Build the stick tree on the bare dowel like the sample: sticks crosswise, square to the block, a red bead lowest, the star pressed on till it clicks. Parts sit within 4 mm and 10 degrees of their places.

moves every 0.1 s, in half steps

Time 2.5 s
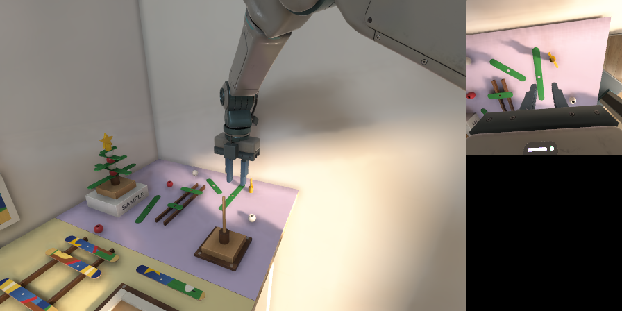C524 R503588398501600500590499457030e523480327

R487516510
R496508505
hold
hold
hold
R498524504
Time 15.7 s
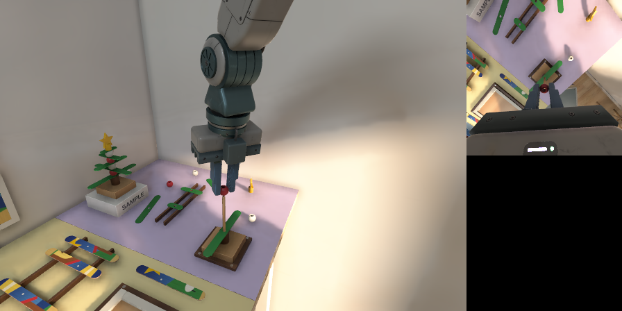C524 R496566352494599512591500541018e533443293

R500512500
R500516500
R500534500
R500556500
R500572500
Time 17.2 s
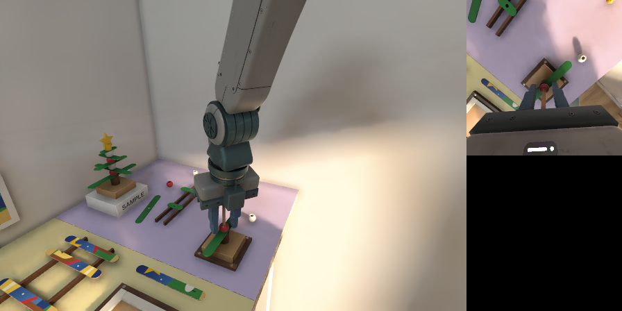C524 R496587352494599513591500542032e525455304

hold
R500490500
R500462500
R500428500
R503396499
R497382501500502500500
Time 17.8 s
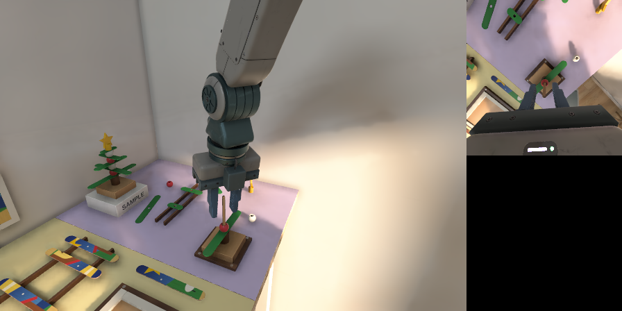C524 R496574352494599513591500542032e530447298

R482384508
R456416518502508501500
R423476533504518502500
R398530542506528502497
R389558547508534501500
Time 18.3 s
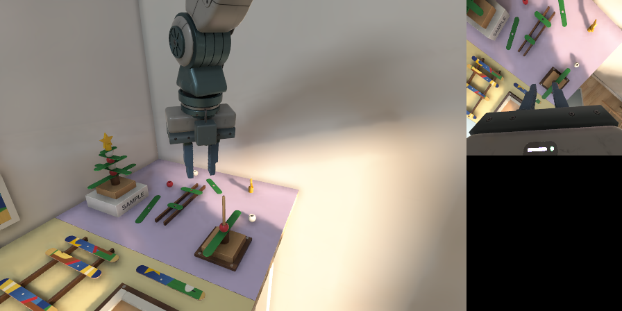C524 R482560358495599516595500530029e526447293

R392566546512538503500
R399570544512540503500
R402574543512540503500
R404576542510536502500
R415572538510530502500
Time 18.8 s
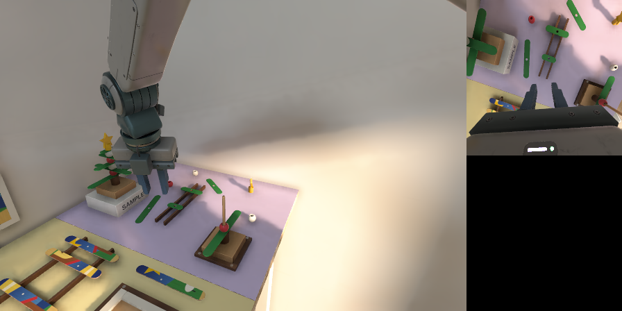C524 R456578369501597525600499497029e501472296

R430564533508522501500
R446552525506514500500
R466538518502508501500
R481526509
R493512506
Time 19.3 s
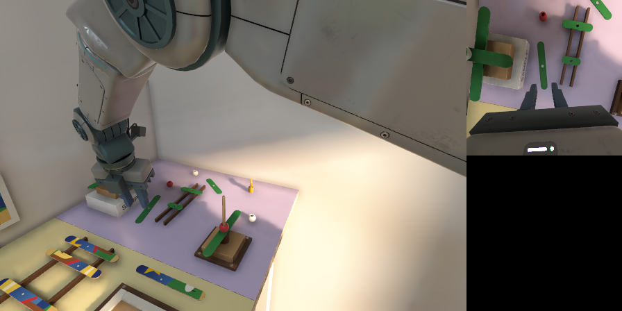C524 R444590375505596528599500485029e492492299

hold
hold
hold
hold
R501522507
R503542514502500501500
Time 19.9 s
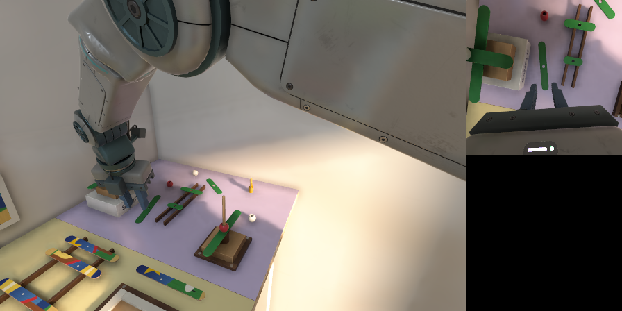C524 R443591375504596529599500485029e492493300

R504548517
R504536512
R501522507
R500512504
hold
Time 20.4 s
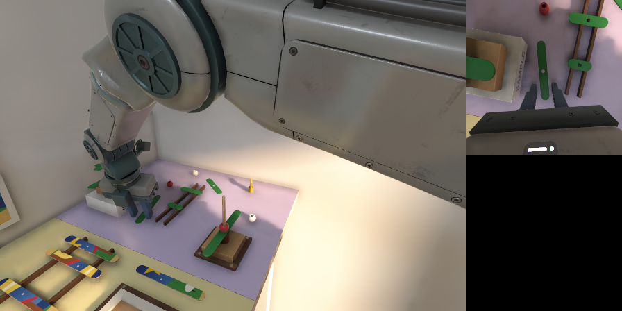C524 R444599378504596529599500485029e491500302

hold
R502502501500500500471
hold
hold
hold
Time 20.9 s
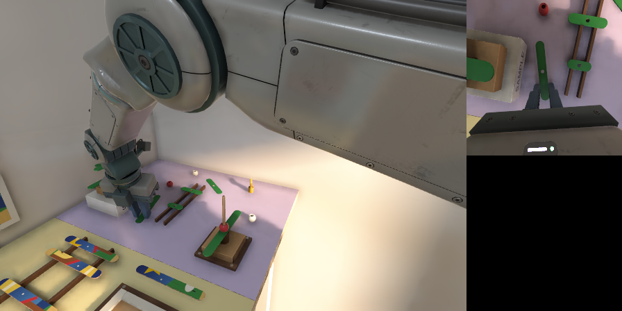C524 R444599378504596529599500485017e491500303

hold
hold
R504482495500498500500
R511460489500494500500
R536434482500478500500
R565426475500460500500
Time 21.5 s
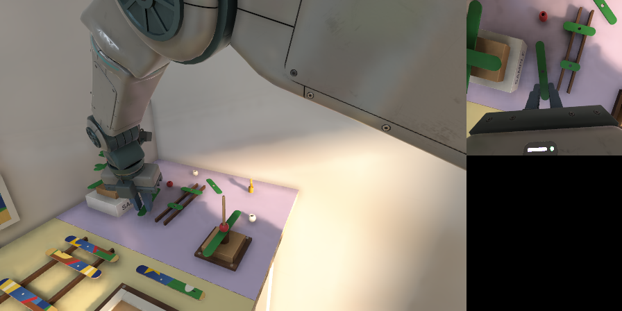C524 R449591375501596530600500496017e493490300

R589424470500444500500
R596432467501434498500
R598442467501428498500
R598448467499426497500
R602450469498426499500
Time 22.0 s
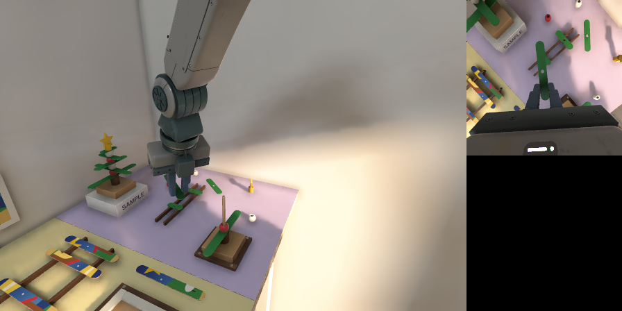C524 R473575367484596525585500553017e518458303

R605452468500426500500
R605456468500432500500
R602460469501440498500
R587468474499456497500
R572476478498470499500
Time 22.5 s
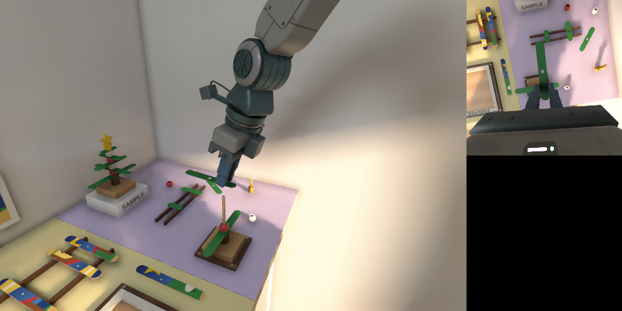C524 R497564359474595515548499588017e551444307

R552486485498484499500
R534492491498492499500
R517498496
R504500500
hold
hold
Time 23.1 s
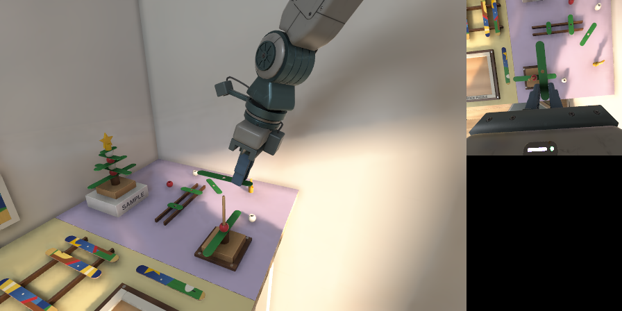C524 R503563357474596512543500590017e559442306

hold
R502502479
R503506458
R502510449
R503514458
R501516477
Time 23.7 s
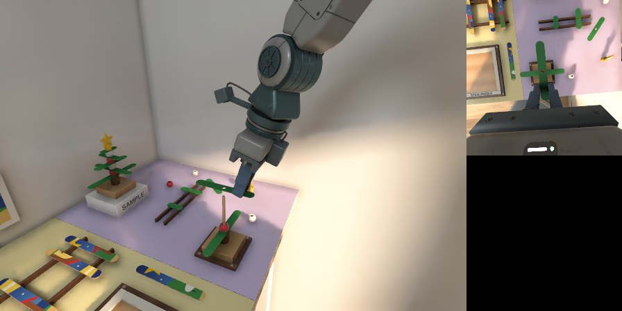C524 R504565349474596513543500590017e558440302

R501516492500502500500
R501516498
R500514500
R500508500
hold
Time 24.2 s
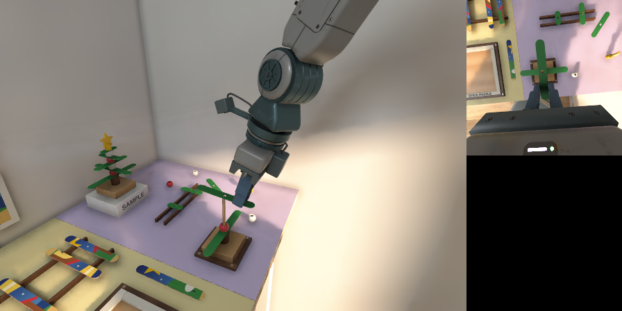C524 R504568347474596513543500590017e557441304

hold
hold
R500522500
R499544502
R499560502
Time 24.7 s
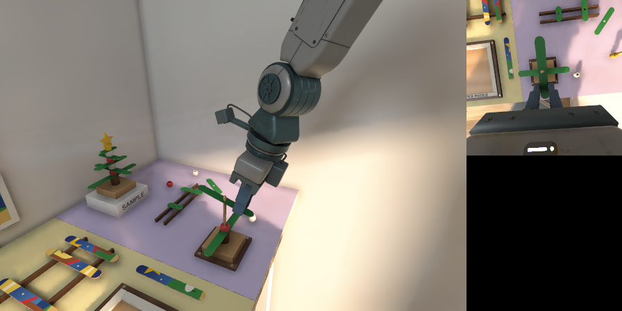C524 R504574348474596513543500590017e555443307

R499558502
R501548498
R500536500
R502520501
R502508501
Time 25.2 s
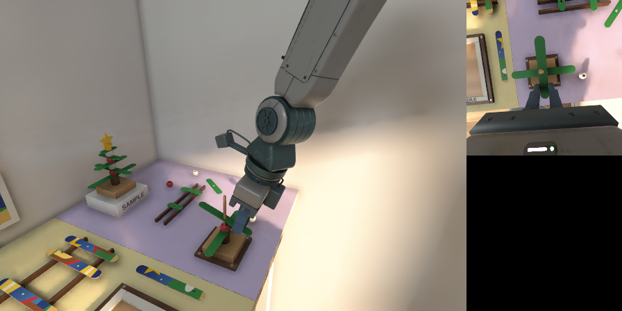C524 R504584348474596513543500590017e550449314

hold
R500500500
hold
hold
R500500500500500500513
hold
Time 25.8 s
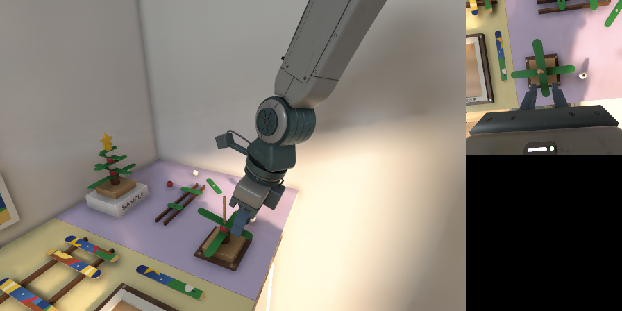C524 R504584348474596513543500590030e550449314

hold
hold
R500494500
R500470500
R501440498
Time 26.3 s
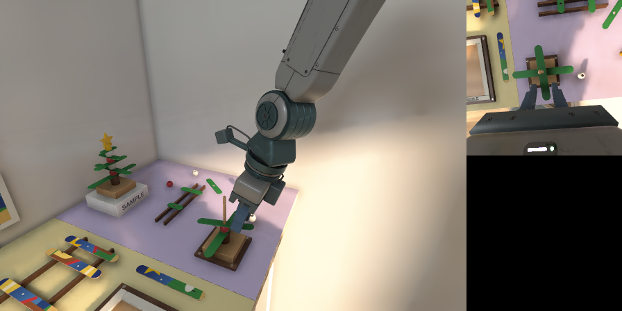C524 R504580348474596513543500590030e551448313

R503404499
R503386503500498500500
R509404530498494495500
R515446558494488489503
R521512580491480481500
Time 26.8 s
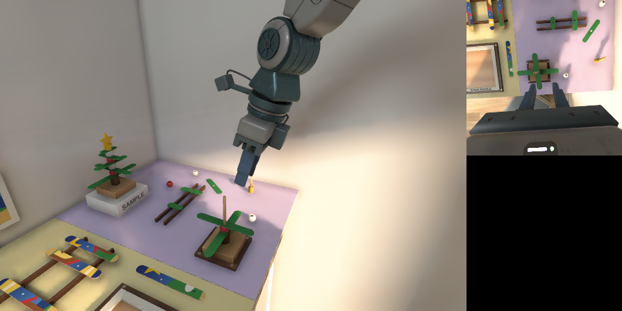C524 R506559355478597509538500592033e560439302

R524568584490476476500
R523600575492474473500e451578597
R520604565494474474500e446580583
R517594548498480480500
R512580533499486487500
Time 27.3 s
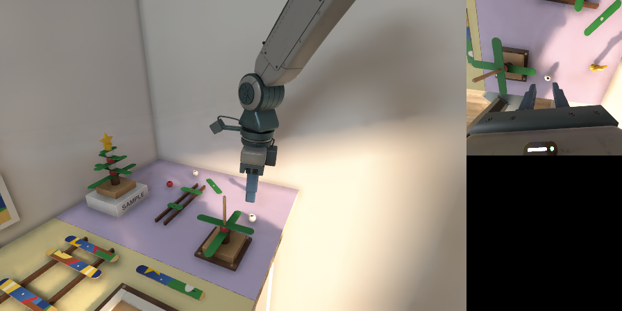C524 R512583372498600500518500598033e550457323

R508558518
R503538508501498498500
R501518503
hold
hold
R500500500
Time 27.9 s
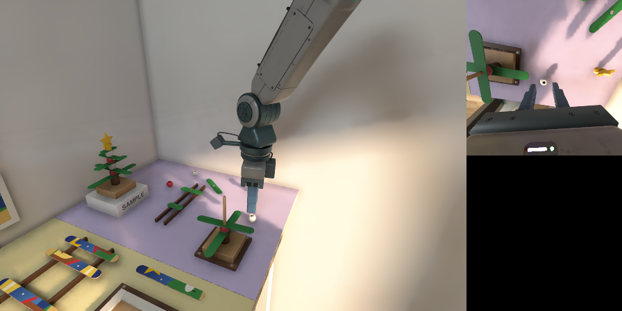C524 R512590373499600500516500599033e547463328

hold
hold
R501524498
R503546499499500497500
R503552499
R502538501500500500500
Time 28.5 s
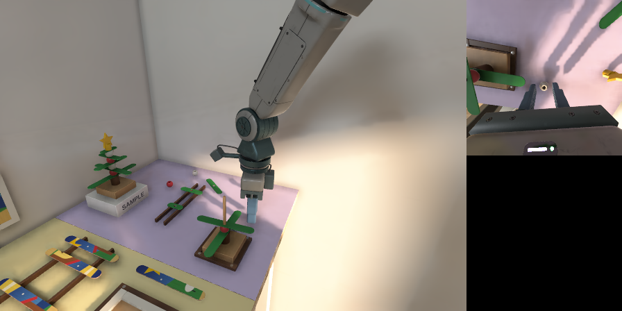C524 R513598373501600500516500599033e545468331

R501520498
hold
R500500500
R500498500500500500467
hold
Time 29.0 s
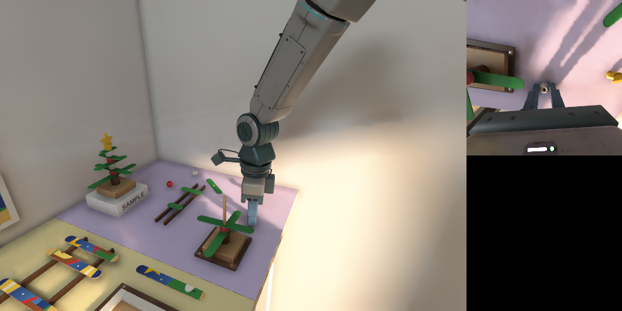C524 R513600373500600500516500599019e544470332

hold
R500500500
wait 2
R500480500
R500454500
R497420497500506500500
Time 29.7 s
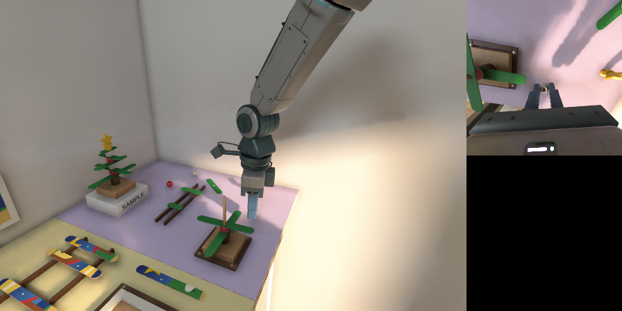C524 R513595373500600500516500599019e545467330

R492400488500516500500
R479390472500528500500
R463396454498540499500
R452416439498544499500
R445434434498544499500
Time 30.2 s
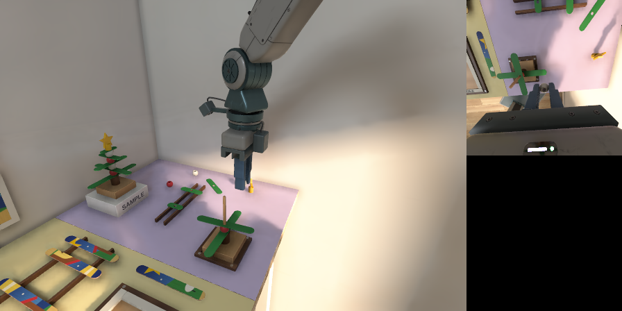C524 R504569363500600500545500589019e545451314

R449454435500534500500
R456470445500524500500
R469486461498514499500
R478496475
R489498489
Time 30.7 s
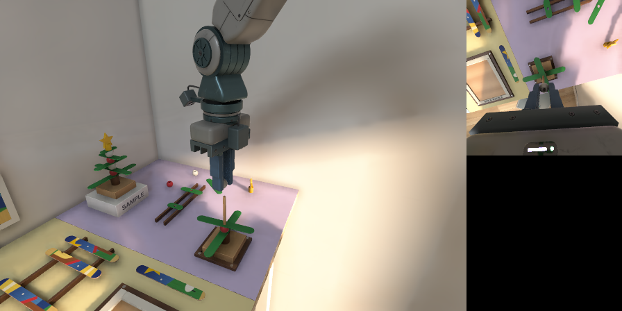C524 R495563352501600500559500581019e541446304

hold
hold
hold
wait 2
R506510496
R509518493502500501500
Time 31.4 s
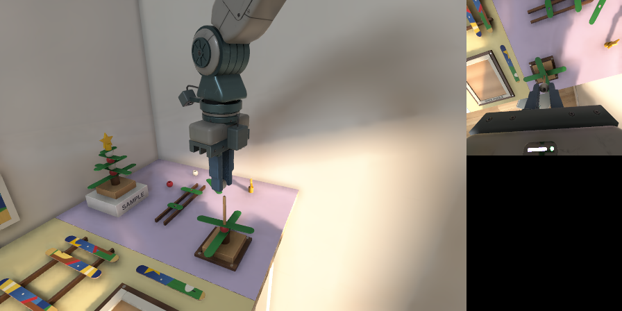C524 R496564352500600500559500581019e541446304

R509520495
R503516497
R500514500
R500516500
R500528500
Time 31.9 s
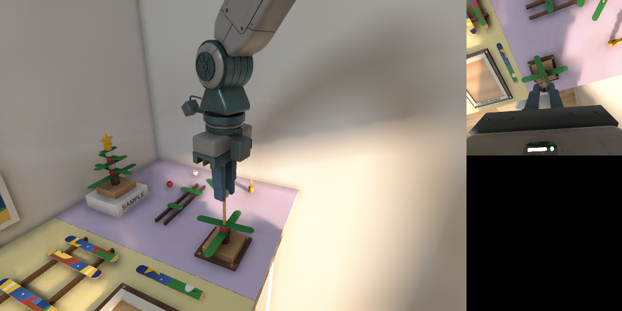C524 R497568351500600500559500581019e540447305

R500544500
R499556502
R500560500
R500550500
R500536500
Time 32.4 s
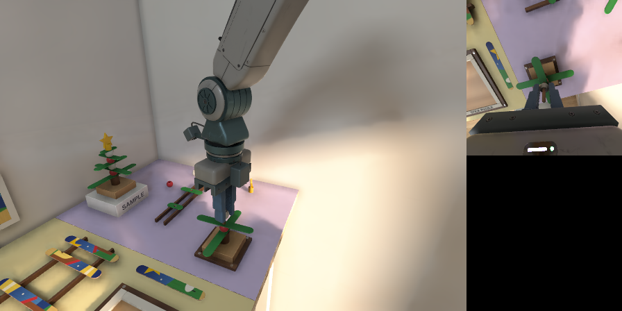C524 R497581351500600500559500581019e535453311

R500518500
R500508500
hold
hold
hold
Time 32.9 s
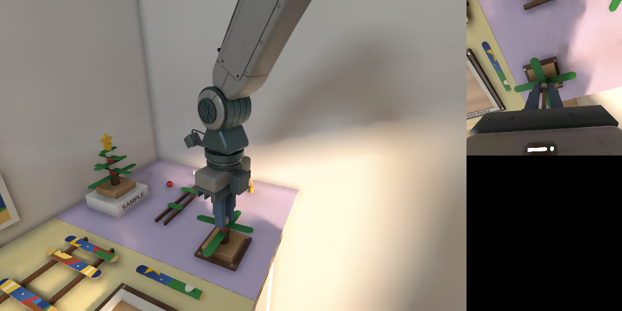C524 R496584351500600501559500581019e534455312

R500500500500500500514
hold
hold
hold
R502484501
